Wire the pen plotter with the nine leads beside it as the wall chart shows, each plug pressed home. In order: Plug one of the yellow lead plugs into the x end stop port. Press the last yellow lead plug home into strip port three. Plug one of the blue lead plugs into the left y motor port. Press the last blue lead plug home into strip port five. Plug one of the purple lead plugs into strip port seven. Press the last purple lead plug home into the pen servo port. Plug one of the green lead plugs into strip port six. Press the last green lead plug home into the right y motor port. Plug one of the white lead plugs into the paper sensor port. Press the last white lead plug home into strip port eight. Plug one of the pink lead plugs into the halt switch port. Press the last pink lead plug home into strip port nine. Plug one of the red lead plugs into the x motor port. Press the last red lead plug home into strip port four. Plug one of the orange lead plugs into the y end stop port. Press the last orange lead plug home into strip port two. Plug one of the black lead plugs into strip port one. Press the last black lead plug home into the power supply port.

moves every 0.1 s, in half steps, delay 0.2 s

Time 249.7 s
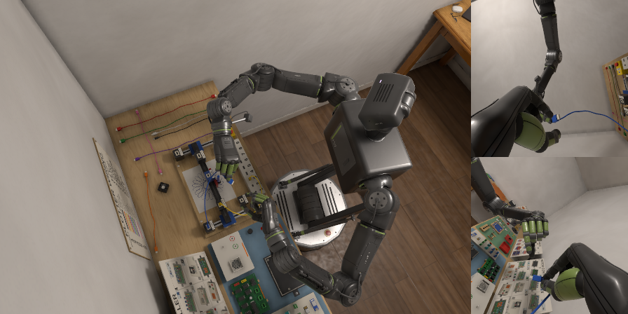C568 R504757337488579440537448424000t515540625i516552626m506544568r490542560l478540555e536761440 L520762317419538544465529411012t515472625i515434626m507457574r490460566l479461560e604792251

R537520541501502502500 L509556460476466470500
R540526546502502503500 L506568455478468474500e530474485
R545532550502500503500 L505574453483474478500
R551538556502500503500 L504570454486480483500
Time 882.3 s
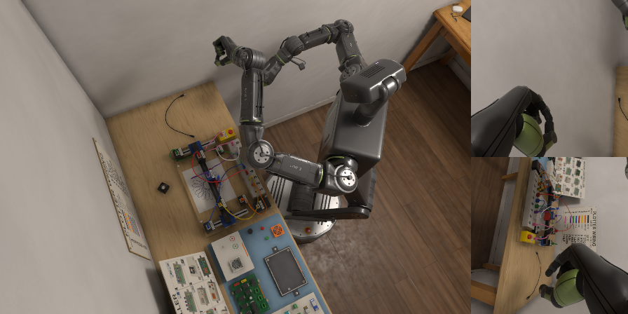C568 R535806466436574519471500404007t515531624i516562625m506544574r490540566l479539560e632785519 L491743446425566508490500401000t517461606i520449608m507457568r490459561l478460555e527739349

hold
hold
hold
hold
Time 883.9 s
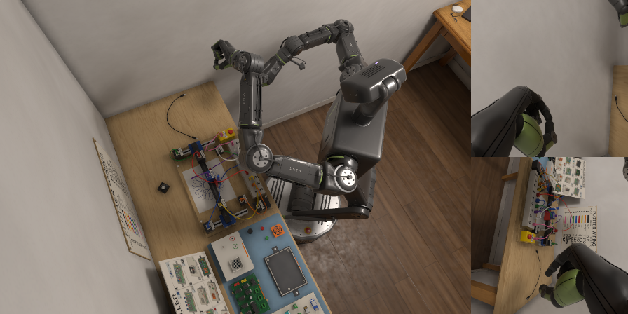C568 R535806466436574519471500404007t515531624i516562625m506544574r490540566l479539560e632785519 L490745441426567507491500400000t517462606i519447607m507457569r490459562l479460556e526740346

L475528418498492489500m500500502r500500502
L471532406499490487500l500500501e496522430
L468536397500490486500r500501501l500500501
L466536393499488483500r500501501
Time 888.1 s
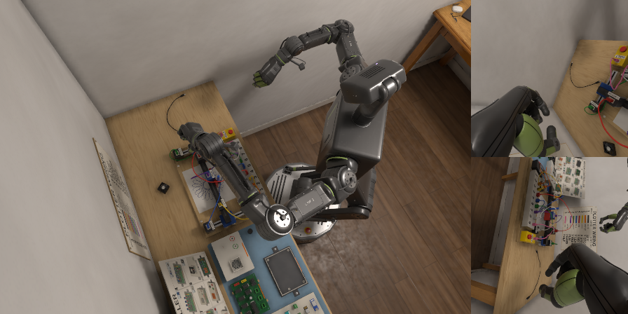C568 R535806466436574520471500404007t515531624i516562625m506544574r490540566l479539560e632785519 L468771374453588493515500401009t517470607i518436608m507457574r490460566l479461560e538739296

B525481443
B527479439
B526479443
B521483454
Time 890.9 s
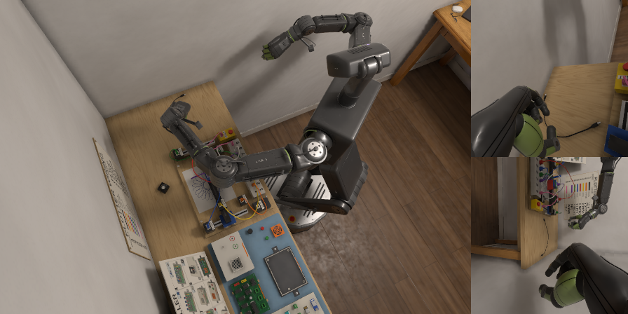C568 R547806503443574535448500415007t515531624i516562625m506544574r490540566l479539560e655786531 L456820423489599503472500404009t517470607i518436608m507457574r490460566l479461560e501761343

L496594486494506485500e493556552
L497578490495504490500e499546546
L500568494498504493500
L502554494499502496500
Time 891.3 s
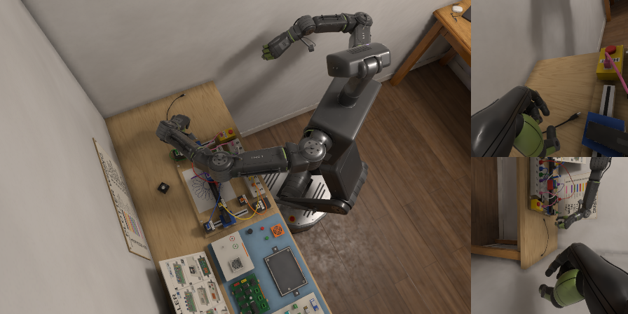C568 R547806503443574535448500415007t515531624i516562625m506544574r490540566l479539560e655785531 L455842420502600499467500406009t517470607i518436608m507457574r490460566l479461560e499774352

L501540496
L501520498
hold
hold
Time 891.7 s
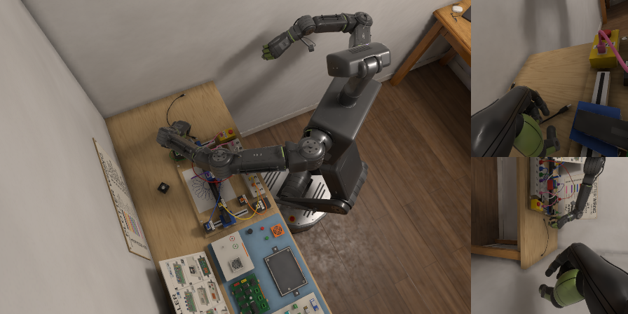C568 R547806503443574535448500415007t515531624i516562625m506544574r490540566l479539560e655785531 L455853420505600499466501406009t517470607i518436608m507457574r490460566l479461560e499782358

hold
L508500501498506499500
L518504504498512499500
L525508507500516500500
L528510505502516501500
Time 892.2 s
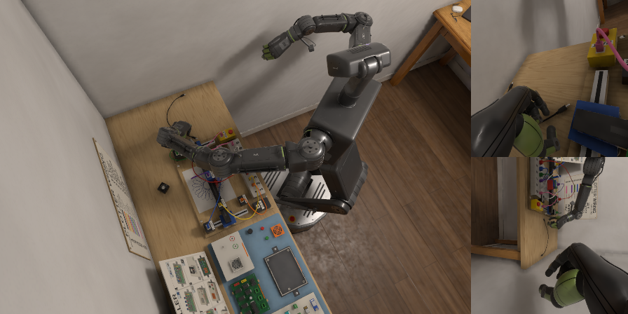C568 R547806503443574535448500415007t515531624i516562625m506544574r490540566l479539560e655785531 L456853420505600498463500407009t517470607i518436608m507457574r490460566l479461560e499782359

L528514505500516500500
L524516504500514500500
L518516502500510500500
L513514500
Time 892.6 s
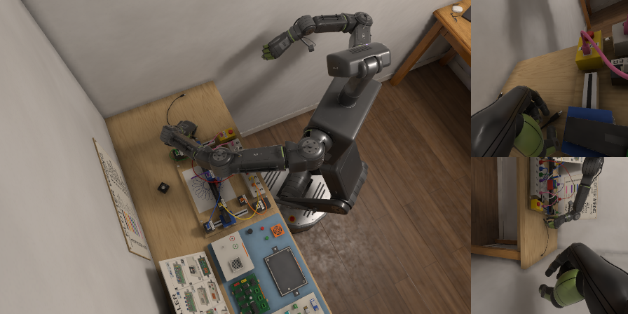C568 R547806503443574535448500415007t515531624i516562625m506544574r490540566l479539560e655785531 L461857421505600497452500412009t517470607i518436608m507457574r490460566l479461560e500784360

L509508499498502499500
hold
hold
hold
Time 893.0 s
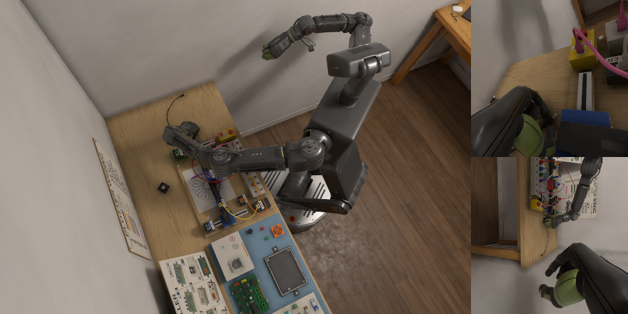C568 R547806503443574535448500415007t515531624i516562625m506544574r490540566l479539560e655785531 L463859422505600497449499414009t517470607i518436607m507457574r490460566l479461560e500785361

L501500498502490501500
L500502500502482501500
L499504497500482500500e501494485
L501504498500484500500i500500501
Lt501500500
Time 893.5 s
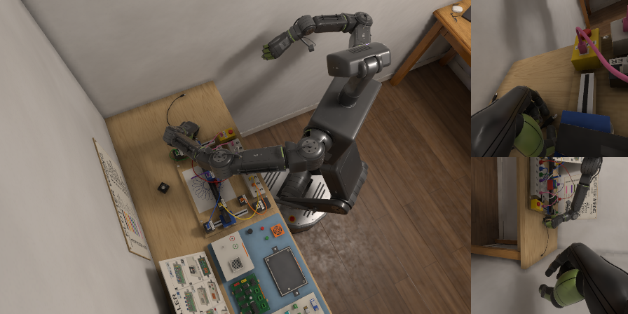C568 R547806503443574535448500415007t515531624i516562625m506544574r490540566l479539560e655785531 L463859422505600497455500411008t517470606i518436607m507457574r490460566l479461560e500785358

L501504498500496500500
hold
hold
Lt500496500i500504501
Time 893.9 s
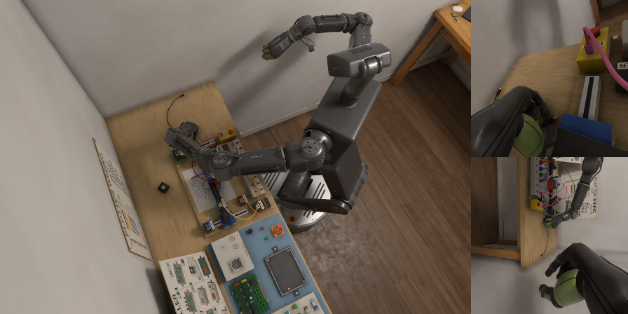C568 R548806503443574535448500415007t515531624i516562625m506544574r490540566l479539560e655785531 L463859422505600498462500408008t517470606i518437607m507457574r490460566l479461560e500784357

hold
Li500504501
Lt500497500i501504500
Li501504500
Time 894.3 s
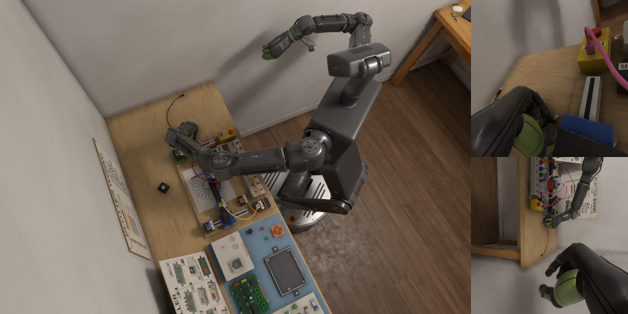C568 R548806503443574535448500415007t515531624i516562625m506544574r490540566l479539560e655785531 L463859422505600498462500408003t518467606i518440607m507457574r490460566l479461560e500784357

Lt500498500i500504500
Lt500502500i499500500
Lt500500499i500501499m500500498r500500499l500500499
Lt500499499i500502499m500500497r500500497l500500497
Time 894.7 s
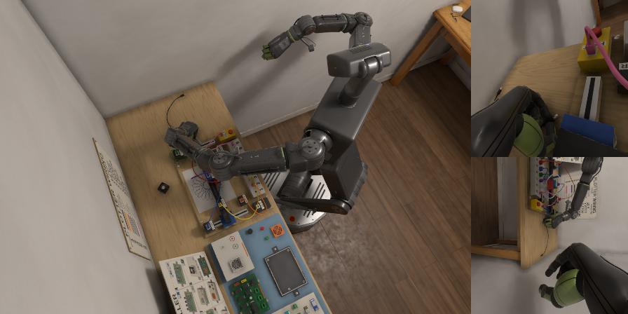C568 R548806503443574535448500415007t515531624i516562625m506544574r490540566l479539560e655785531 L463859422505600498462500407000t517465606i519443607m507457574r490460566l479461560e500784357

Lt500497499
Lm500500497r500500497
Li500502500m500500497r500500497l501499498
Lm500500497r500500497l501499498
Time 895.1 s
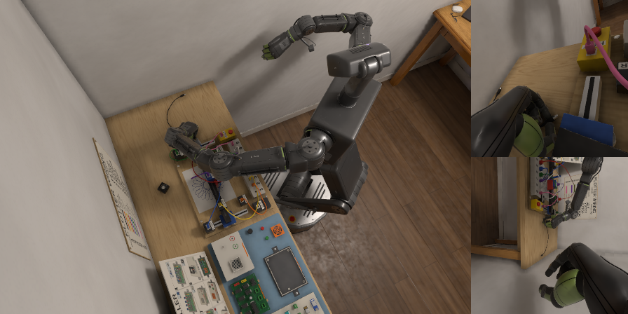C568 R547806503443574535448500415007t515531624i516562625m506544574r490540566l479539560e655785531 L463860422505600498462500407000t517465605i519443606m507457572r490460563l479461557e500784357

L501502496m500500497r500500497l501499498
L501498496i500503500m500500497r500500497l500500498
L501492496
L501484498t501497499m500499498r499499498l500499498
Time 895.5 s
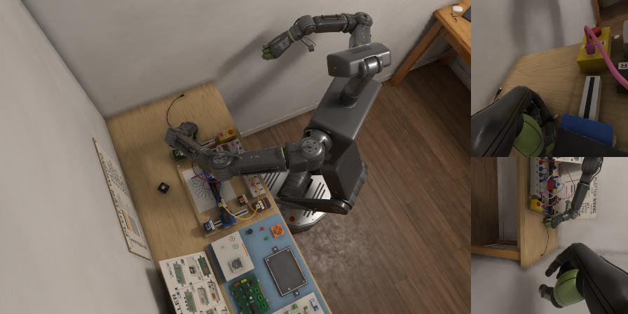C568 R548806503443574535448500415007t515531624i516562625m506544574r490540566l479539560e655785531 L463860422505600498462500407000t517464605i519443606m507457568r491460560l479460555e500784357

L499478502m500499498
L499478504t501496499i501503499l500499499
L501480503r500498499
L502486501
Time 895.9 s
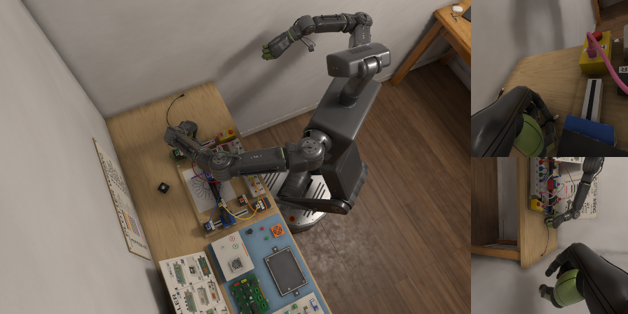C568 R547806503443574535448500415007t515531624i516562625m506544574r490540566l479539560e655785531 L462857422505600498462500407000t518464606i519444607m507456565r490459558l479459553e500783356

hold
hold
L500488500
L499476502
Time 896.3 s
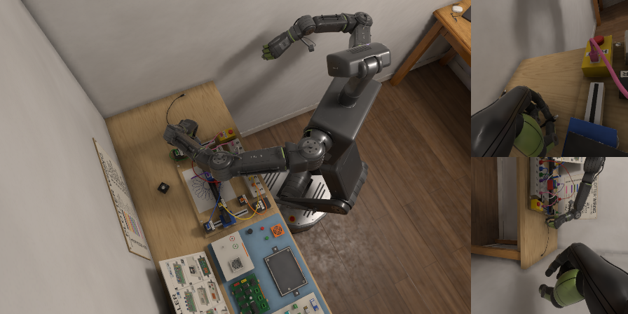C568 R547806503443574535448500415007t515531624i516562625m506544574r490540566l479539560e655785531 L462855423505600498462500408000t518464606i519444608m507456565r490458557l478459552e499782356

L499466504
L499464504501500503500
L496458505
L496454507501502503500e496472505
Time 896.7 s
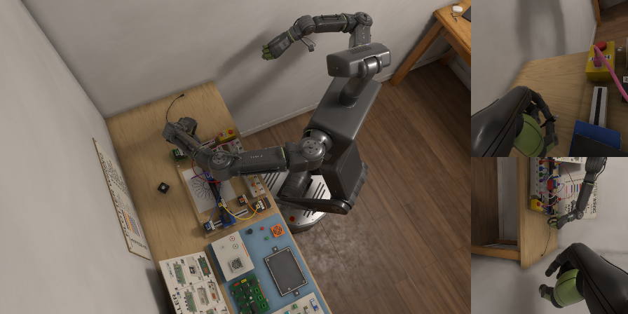C568 R547806503443574535448500415007t515531624i516562625m506544574r490540566l479539560e655785531 L462850423505600498462500408000t518464606i519444608m507456565r490458557l478459552e499780355

L494448511502502505500
L492442512502500507500
L489438513504500508500
L488434515506502508500
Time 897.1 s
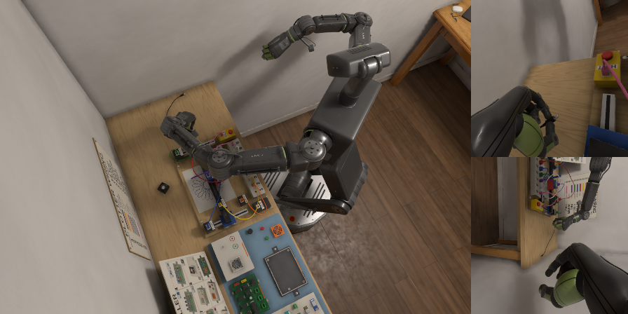C568 R547806503443574535448500415007t515531624i516562625m506544574r490540566l479539560e655785531 L460840426502600499461500408000t518464606i519444608m507456565r490458557l478459552e499774354

L488430517505502510500
L487426519506502513500e501464503
L492420523506502515500e501460503
L497416522507502515500e503458499
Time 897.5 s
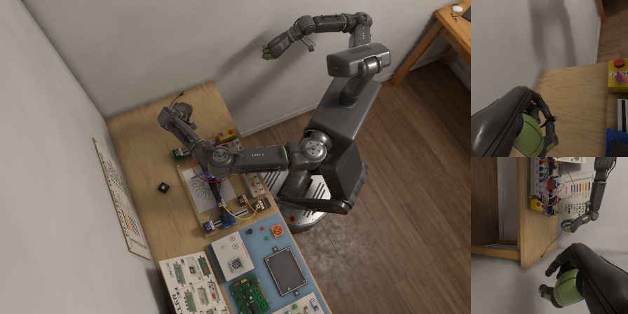C568 R547806503443574535448500415007t515531624i516562625m506544574r490540566l479539560e655785531 L457826429494600502460500408000t518464606i519444608m507456565r490458557l478459552e498768354

L503414522507502515500
L507414522507502515500
L511414523507504515500
L514414522507504515500
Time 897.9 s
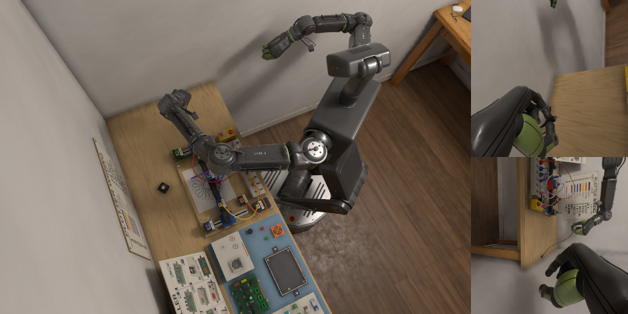C568 R547806503443574535448500415007t515531624i516562625m506544574r490540566l479539560e655785531 L456808435483598507459500409000t518464606i519444608m507456565r490458557l478459552e499759353

L517416523507504515500e506462500
L522416522507504515500e509458499
L530418523508504513500e510462497
L535422521506504513500e510466497
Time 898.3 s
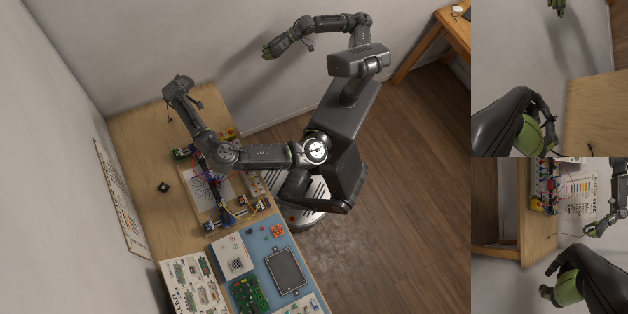C568 R547806503443574535448500415007t515531624i516562625m506544574r490540566l479539560e655785531 L459790440472595513456500410000t518464606i519444608m507456565r490458557l478459552e500752352

L540422518506504513500i500504498e510468497
L545424518508504513500e513464494
L547430516509504511500
L547434516507504511500
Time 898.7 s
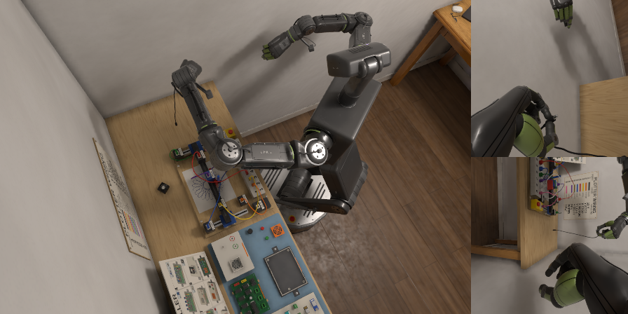C568 R547806503443574535448500415007t515531624i516562625m506544574r490540566l479539560e655785531 L466773445464591519454500411000t518464606i519444608m507456565r490458557l478459552e502744351

L546438514505502510500
L547444512505502510500
L545450511506504508500
L541454510504504506500
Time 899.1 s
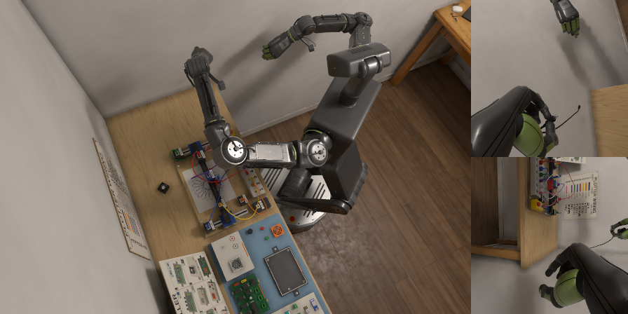C568 R548806503443574535448500415007t515531624i516562625m506544574r490540566l479539560e655785531 L475760449457587524452500412000t518464606i519444608m507456565r490458557l478459552e505737349

L538460507504502506500e512474502
L536464506504502506500
L532468505502502505500
L528472505502502505500
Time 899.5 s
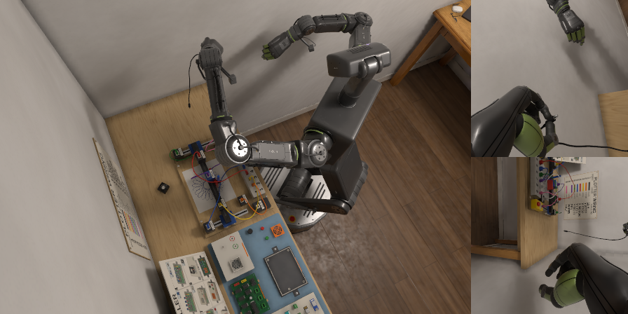C568 R547806503443574535448500415007t515531624i516562625m506544574r490540566l479539560e655785531 L484751451453584527450500413000t518464606i519444608m507456565r490458557l478459552e508732349

L524476504
L521478501503500503500
L517482500
L515488501501502503500
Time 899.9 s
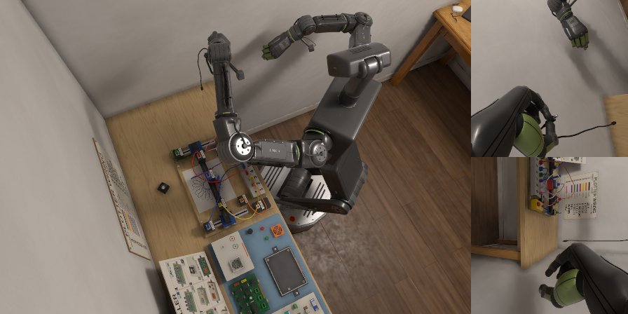C568 R548806503443574535448500415007t515531624i516562625m506544574r490540566l479539560e655785531 L489745453451582529449500414000t518464606i519444608m507456565r490458557l478459552e509729349

L509492499
hold
hold
hold
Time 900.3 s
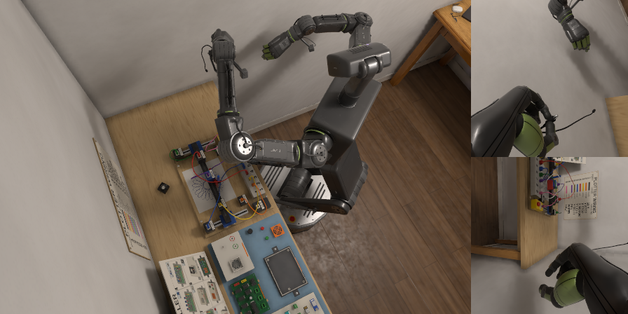C568 R548806503443574535448500415007t515531624i516562625m506544574r490540566l479539560e655785531 L492743453449581530449500414000t518464606i519444608m507456565r490458557l478459552e510727350

hold
hold
hold
hold
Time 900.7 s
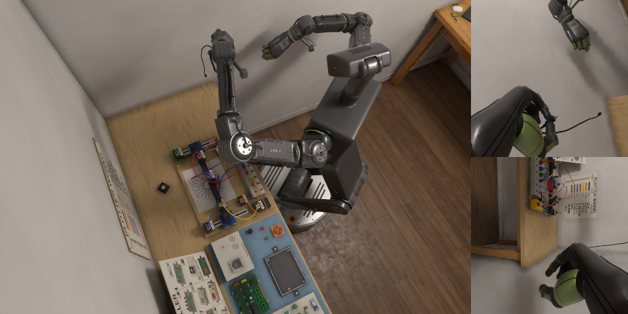C568 R547806503443574535448500415007t515531624i516562625m506544574r490540566l479539560e655785531 L491743453450581530449500414000t518464606i519444608m507456565r490458557l478459552e510727349

hold
hold
L501498496
hold
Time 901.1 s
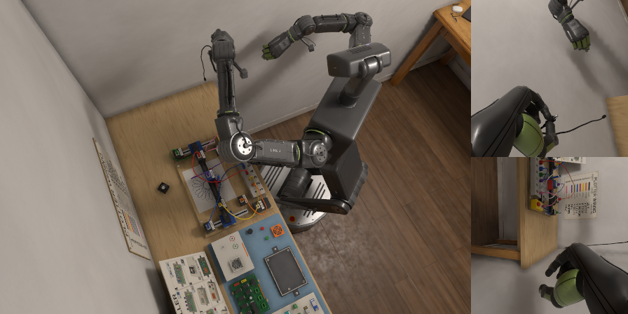C568 R548806503443574535448500415007t515531624i516562625m506544574r490540566l479539560e655785531 L491743453450581530449500414000t518464606i519444608m507456565r490458557l478459552e510727349

hold
hold
hold
hold
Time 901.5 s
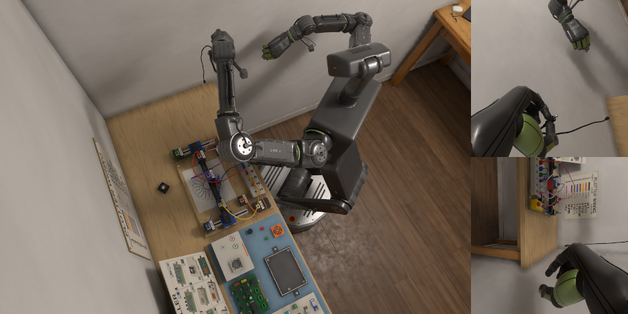C568 R548806503443574535448500415007t515531624i516562625m506544574r490540566l479539560e655785531 L491743453450581530449500414000t518464606i519444608m507456565r490458557l478459552e510727349

hold
hold
hold
hold
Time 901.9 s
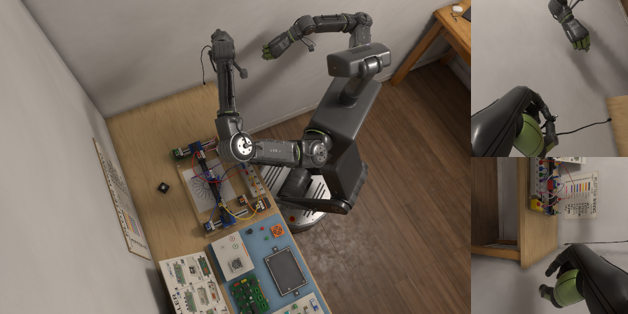C568 R548806503443574535448500415007t515531624i516562625m506544574r490540566l479539560e655785531 L491743453450581530449500414000t518464606i519444608m507456565r490458557l478459552e510727349

hold
hold
hold
hold
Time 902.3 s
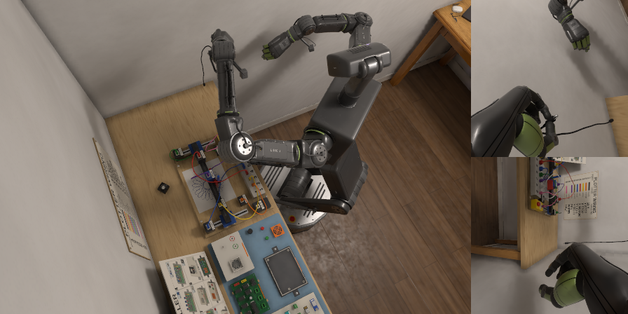C568 R548806503443574535448500415007t515531624i516562625m506544574r490540566l479539560e655785531 L491743453450581530449500414000t518464606i519444608m507456565r490458557l478459552e510727349

hold
hold
hold
hold
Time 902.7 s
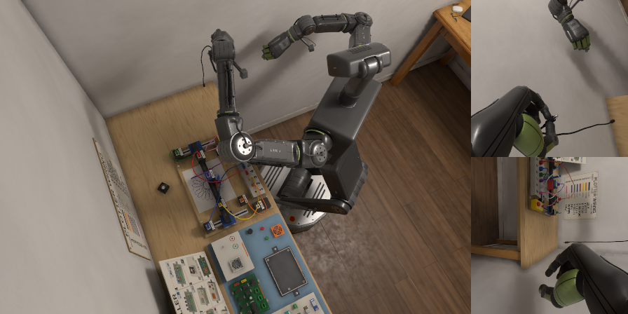C568 R548806503443574535448500415007t515531624i516562625m506544574r490540566l479539560e655785531 L491743453450581530449500414000t518464606i519444608m507456565r490458557l478459552e510727349

Lt500497499i501505497
hold
hold
hold
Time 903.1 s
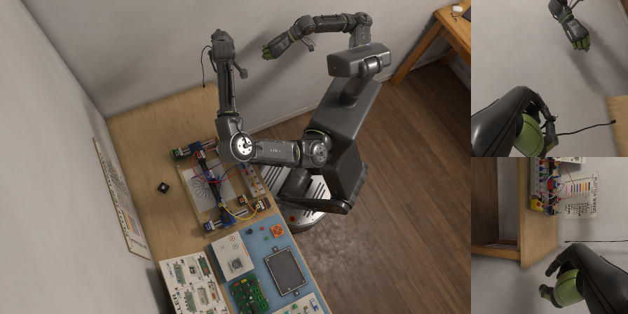C568 R547806503443574535448500415007t515531624i516562625m506544574r490540566l479539560e655785531 L491743453450581530449500414000t518464606i519444607m507456565r490458557l478459552e510727349

hold
hold
hold
hold
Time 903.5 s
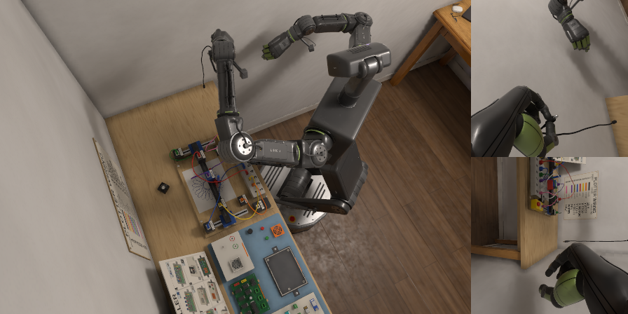C568 R547806503443574535448500415007t515531624i516562625m506544574r490540566l479539560e655785531 L491743453450581530449500414000t518464606i519444607m507456565r490458557l478459552e510727349

hold
R488496485t500497500i500503500
R474494472t500495500i500505500
R463494460501500503500
R457494453
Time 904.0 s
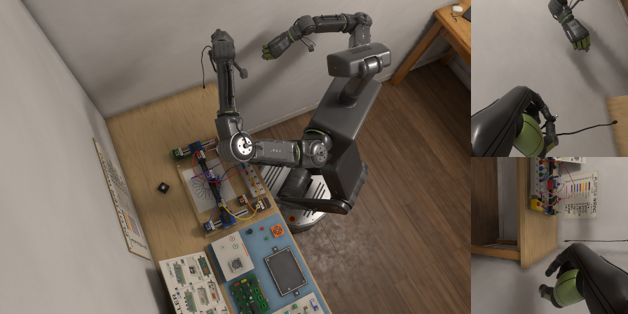C568 R547806503443574535448500415007t515531624i516562625m506544574r490540566l479539560e653787531 L492743453450581530449500414000t518464606i519444607m507456565r490458557l478459552e510727349

R447492446
R439490439501500503500 L501498496
R431490430
R424490425503498503500
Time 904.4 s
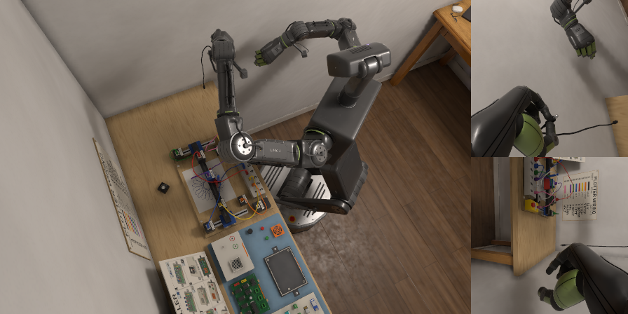C568 R537805493442574535448500415014t515526624i516567625m506544574r490540566l479539560e636795531 L491743453450581530449500414000t518464606i519444607m507456565r490458557l478459552e510727349

R417490423
R415490422501500504500
R417490427501500504500
R419492434
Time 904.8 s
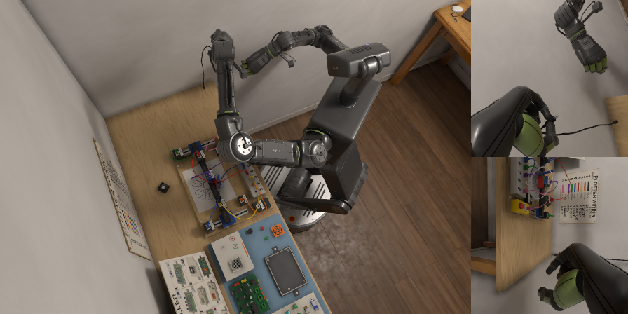C568 R520803478441572536448501414014t515526624i516567625m506544574r490540566l479539560e610801525 L491743453450581530449500414000t518464606i519444607m507456565r490458557l478459552e510727349

R424494444501498504500
R430496453
R438498466501500503500
R445500477501500503500
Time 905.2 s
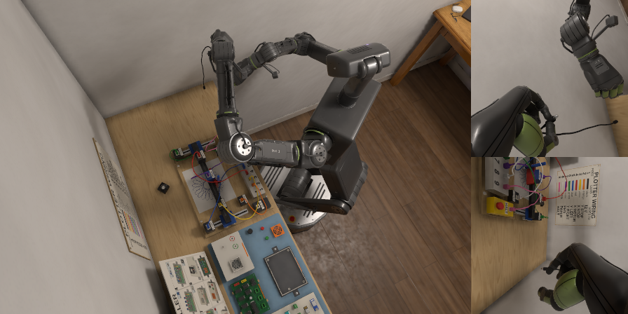C568 R502802464440571536449500414014t515526624i516567625m506544574r490540566l479539560e590801514 L491743453450581530449500414000t518464606i519444607m507456565r490458557l478459552e510727349

R455502491
R466502501
R484500505
hold
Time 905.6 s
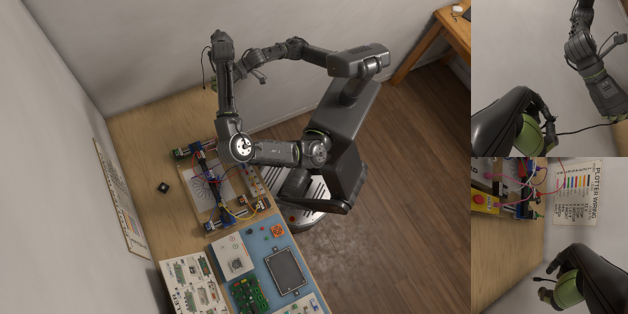C568 R490802458439570537449501414014t515526624i516567625m506544574r490540566l479539560e581799507 L491743453450581530449500414000t518464606i519444607m507456565r490458557l478459552e510727349

hold
hold
hold
R503498503
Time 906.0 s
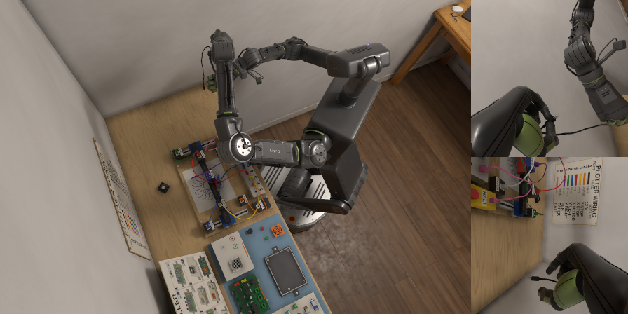C568 R487803459439570537449500414014t515526624i516567625m506544574r490540566l479539560e580799506 L491743453450581530449500414000t518464606i519444607m507456565r490458557l478459552e510727349

R505496504
hold
hold
hold
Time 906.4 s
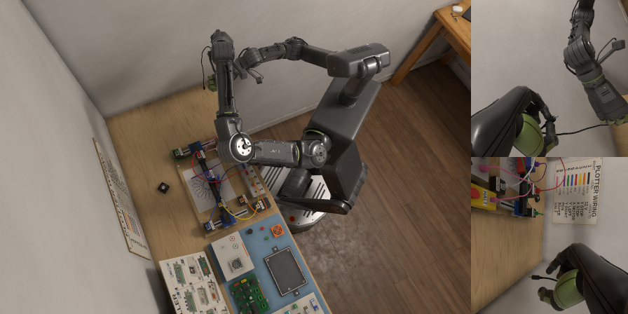C568 R487802459438570537449500414014t515526624i516567625m506544574r490540566l479539560e580799506 L491743453450581530449500414000t518464606i519444607m507456565r490458557l478459552e510727349

R498504493503500503500t500504500i500499500
R491510489504500506500t500508499i500494499m500500498r500500499l500500498
R483516488506500506500t500501500i500499500m499500500r500500501l501500500
R477516492509500505500t500498500
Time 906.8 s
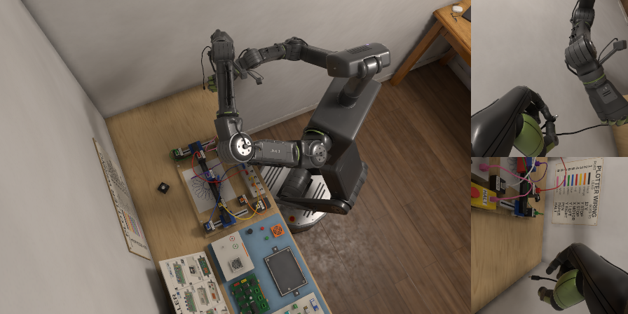C568 R487803458438568538449501414012t515528624i516566625m506544574r490540566l479539560e580799506 L491743453450581530449500414000t518464606i519444607m507456565r490458557l478459552e510727349

R476514496516500495500m500500501r500500501l500500501
R479508499526500486500i499501500
R483504500529500483500i499501500
R484502503525500483500
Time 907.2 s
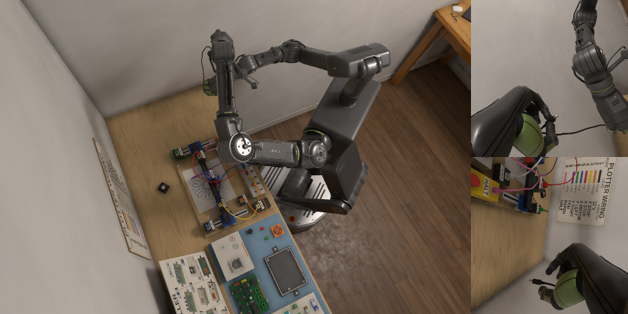C568 R481807457438565544449509415012t515528624i516565625m506544574r490540566l479539560e577799502 L491743453450581530449500414000t518464606i519444607m507456565r490458557l478459552e510727349

R485502507517500489500
R489502509511500493500
R496500505506500496500
R501498503
